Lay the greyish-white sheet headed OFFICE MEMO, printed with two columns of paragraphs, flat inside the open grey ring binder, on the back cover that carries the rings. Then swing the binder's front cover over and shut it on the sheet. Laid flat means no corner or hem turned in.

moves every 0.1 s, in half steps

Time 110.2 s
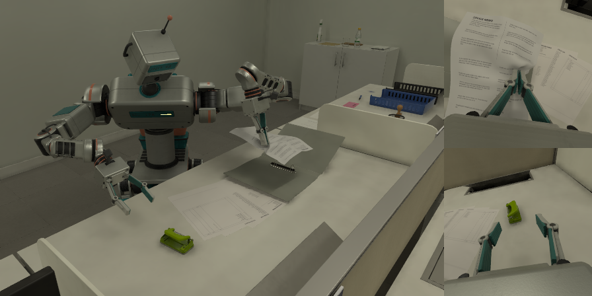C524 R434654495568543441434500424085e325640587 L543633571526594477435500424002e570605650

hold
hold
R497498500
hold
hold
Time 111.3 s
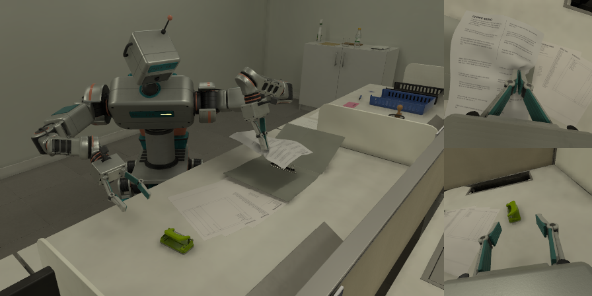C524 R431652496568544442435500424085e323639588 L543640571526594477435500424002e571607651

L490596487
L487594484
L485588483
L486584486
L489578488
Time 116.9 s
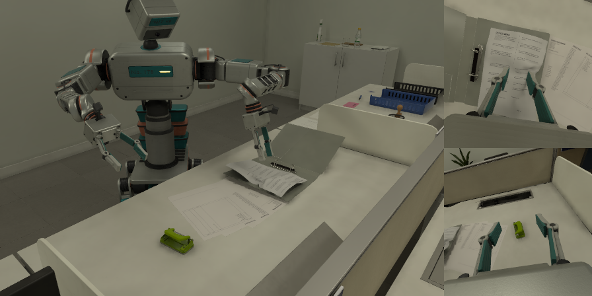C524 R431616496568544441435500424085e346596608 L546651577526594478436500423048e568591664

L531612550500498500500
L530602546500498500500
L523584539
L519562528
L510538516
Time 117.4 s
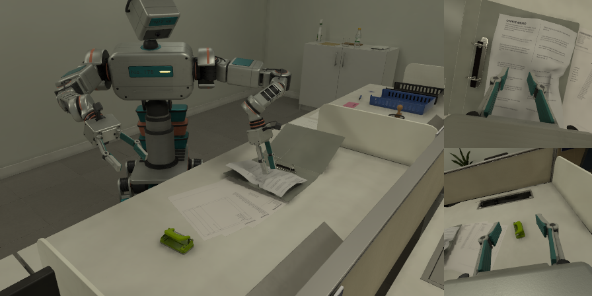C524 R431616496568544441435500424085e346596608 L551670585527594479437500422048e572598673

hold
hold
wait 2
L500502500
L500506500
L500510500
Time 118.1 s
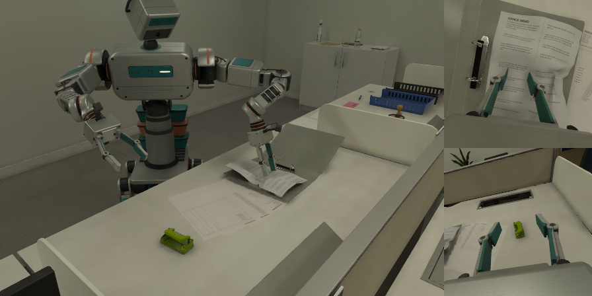C524 R431616496568544441435500424085e346596608 L551671585527594479437500422048e572598674

L500514500
L500516500
L500516500
R500500500 L500500500
hold
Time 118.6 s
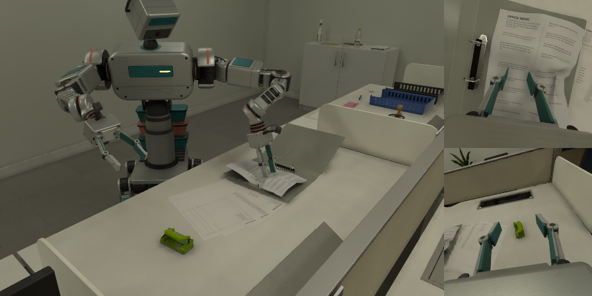C524 R431616496568544441435500424085e346596608 L551673585527594478437500422048e572599674

hold
hold
hold
hold
L506502499
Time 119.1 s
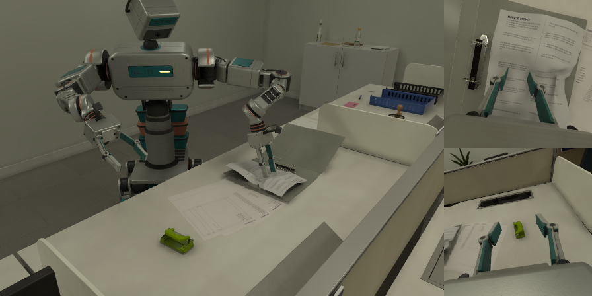C524 R431616496568544441435500424085e346596608 L551673585527594478437500422048e572599674

L510502500500498500500
L518502499
L521502499
L524502499
L524502499
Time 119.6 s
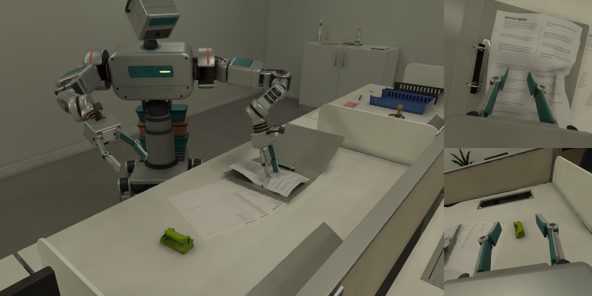C524 R431616496568544441435500424085e346596608 L555673585527594479438500422048e573599674

hold
L510498500
L503480500
L500454500
L500418500
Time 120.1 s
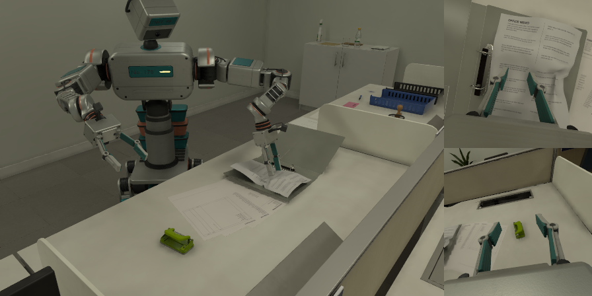C524 R431616496568544441435500424085e346596608 L557669585527594479438500422048e573598675

L500390500
L500372500
L498370499
L500388500
L500414500
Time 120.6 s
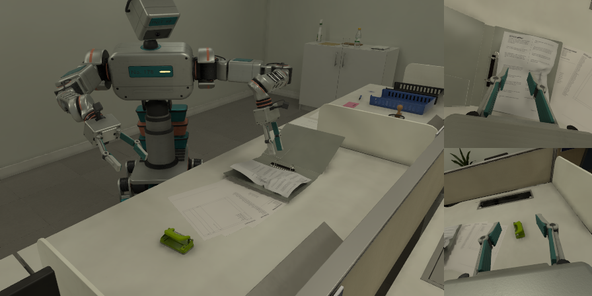C524 R431616496568544441435500424085e346596608 L557645585527594478438500422048e574592676

L500450500
hold
L500492500
hold
hold
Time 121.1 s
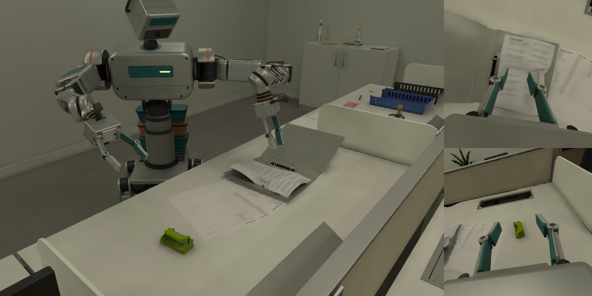C524 R431616496568544441435500424085e346596608 L557641585527594479438500422048e573590675

hold
L513500516499500502503
L528500532498500503505
L553500562495500506500
L571500582493500509503
L584500600491500511500
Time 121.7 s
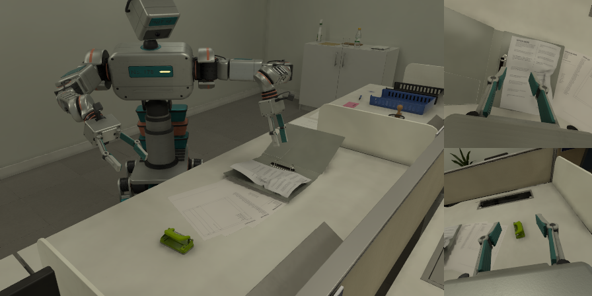C524 R431616496568544441435500424085e346596608 L562641591525594477438498422056e577590687

L591500608493502512500
L593498612493502512500
L594498613492502514505e496492653
L594498613492500514500e487498645
L594498613490500513503
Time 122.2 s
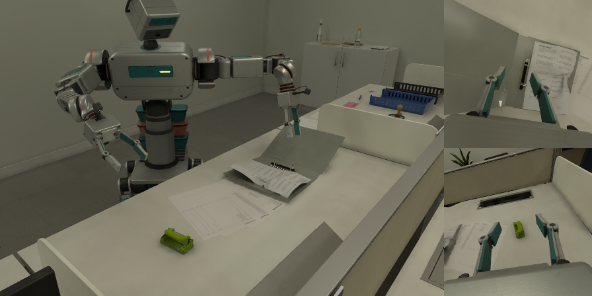C524 R431616496568544441435500424085e346596608 L580640612517594471437488423061e578588717

L594500613490500513500
L594500613491500511500
L594500613493502512500e467506599
L594498610493502512505e467510586
L592498609493502512500e469510575
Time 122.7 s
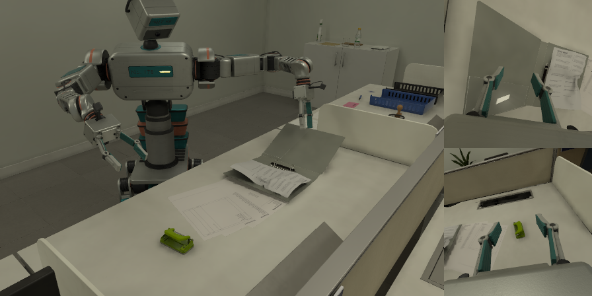C524 R431616496568544441435500424085e346596608 L601640637508593465438477425069e572589741

L587498602491500511500e473508560
L571500587493500509500e479504542
L553500565495500506500e485502529
L531500538e493500512
L516500518
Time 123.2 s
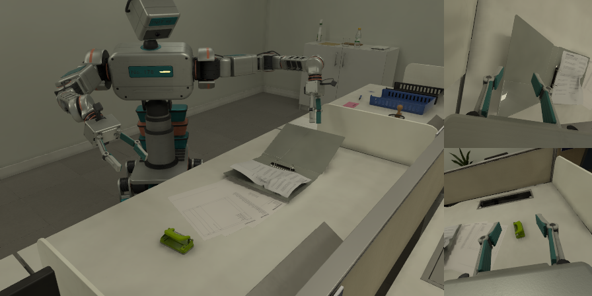C524 R431616496568544441435500424085e346596608 L615640654501592460440469426069e568590750

hold
hold
hold
L499518494
L499538489
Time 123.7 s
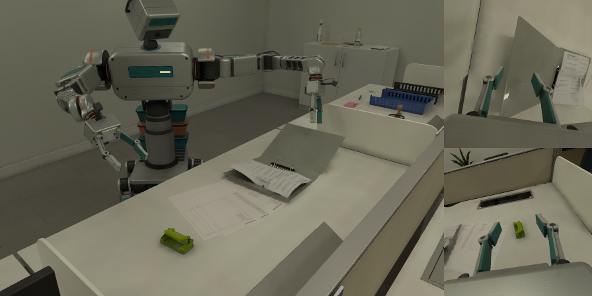C524 R431616496568544441435500424085e346596608 L615641654502592460440469426069e567590750

L499562482
L499572476
L496570473e508522483
L491556473500500500493
L485522470
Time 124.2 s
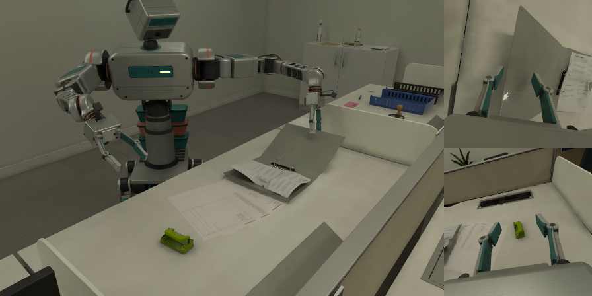C524 R431616496568544441435500424085e346596608 L615654649501592461440469426065e569593747

L479486468500500500485
L475450467
L472428465500502497490
L462412457501502496500e511482476
L454402446504504495491e517482462
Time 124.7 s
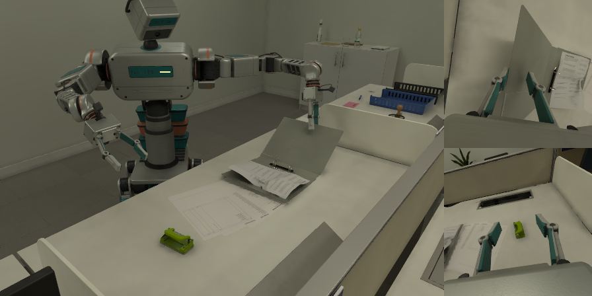C524 R431616496568544441435500424085e346596608 L609643642503592461439470427040e570591744

L442398431505504494500
L434402422509504492500
L426414413512502489497
L421426407514502486500
L416442400515502484500
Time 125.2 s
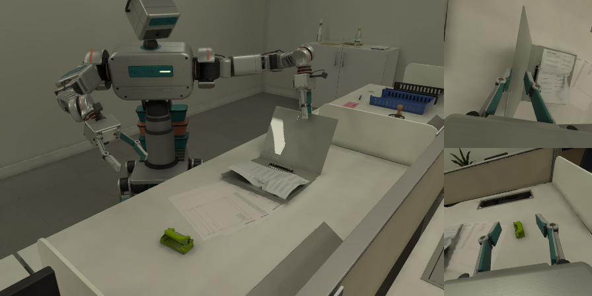C524 R431616496568544441435500424085e346596608 L595624626509594467436480426032e576586730

L414454396515504484500
L411468391515504484500
L409478390516504482500
L409492390516504480500
L409502390517504478500e480510329
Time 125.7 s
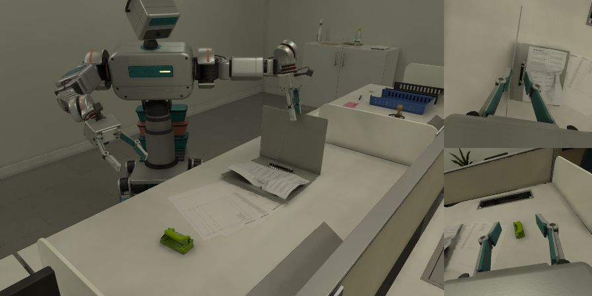C524 R431616496568544441435500424085e346596608 L577619604520596478432497427032e578587699

L409516390519504476500e468498337
L412528389521504476500e456480340
L416542393521504476500e446468350
L420554398520504475503e438464362
L423566404520504475500e429462370
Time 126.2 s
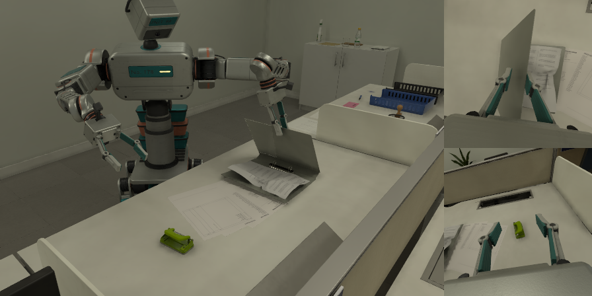C524 R431616496568544441435500424085e346596608 L560627582534594492431519430033e570584667

L427578409517504475506e420466373
L432590415519504476500e414472383
L438602423517506478504e407482388
L447610432517506478500e404496399
L455614441516506480500e402512405
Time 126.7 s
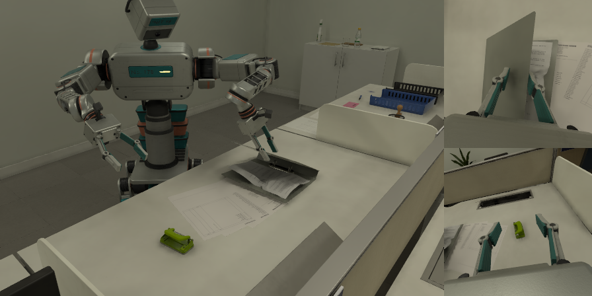C524 R431616496568544441435500424085e346596608 L547645566550587503434540436042e552579642

L463608453512504482500e411528419
L470598464512504484504e421544435
L475582470509504489500e436546452
L477568474507504491500
L476548473
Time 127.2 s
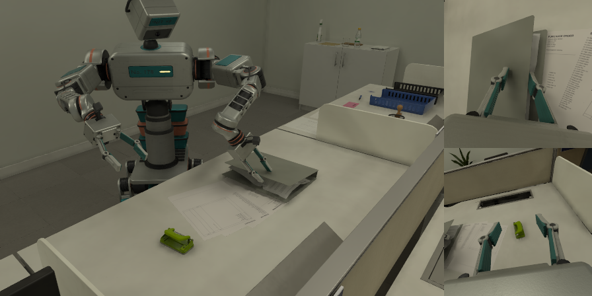C524 R431616496568544441435500424085e346596608 L541663559558581509438551441046e535586628

L475528470501502498504
L470506464499502502500
L464486459495502506500
L459452455487504513500
L455418457480506522500
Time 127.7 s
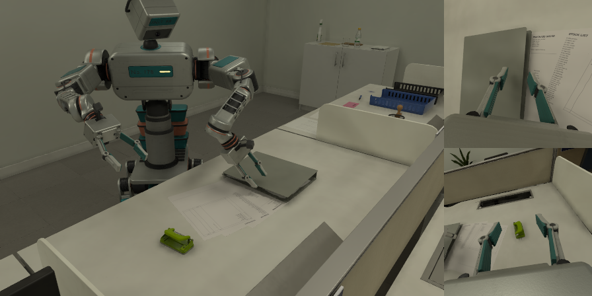C524 R431616496568544441435500424085e346596608 L535661551556583506435548440050e527588624

L453388476476508527500
L452376500475508529500
L450376521476508527500
L453384534477506525500
L461404533484506520500
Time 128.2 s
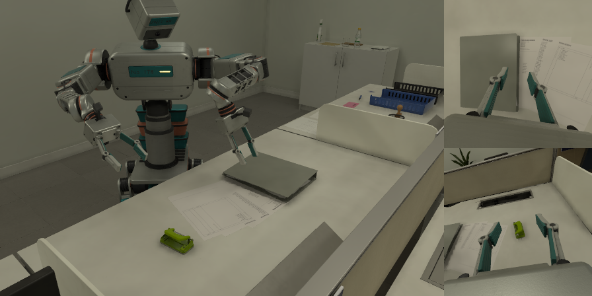C524 R431616496568544441435500424085e346596608 L525637552540591488425524438050e539576632

L470426528488504516500
L482456516
L491480508
hold
hold
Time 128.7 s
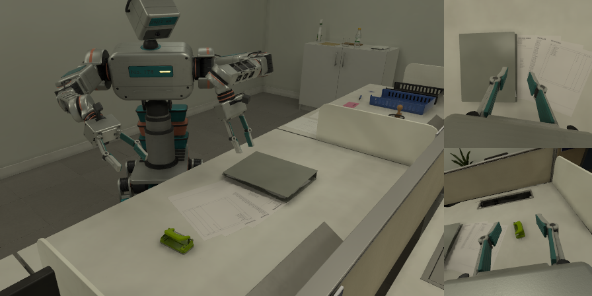C524 R431616496568544441435500424085e346596608 L522630555534592483423518438050e544572637

hold
hold
hold
hold
hold
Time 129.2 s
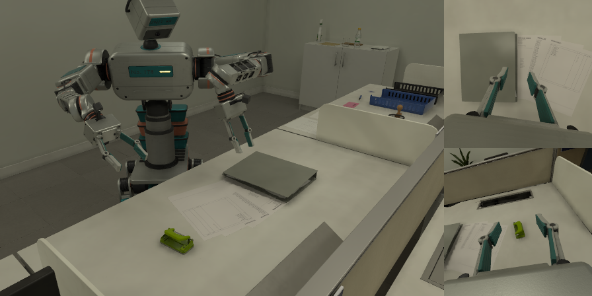C524 R431616496568544441435500424085e346596608 L522630555534592484423518438050e544572637

hold
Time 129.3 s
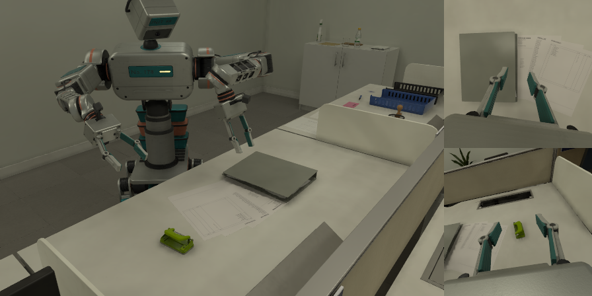C524 R431616496568544441435500424085e346596608 L522630555534592484423518438050e544572637

L500500500
done
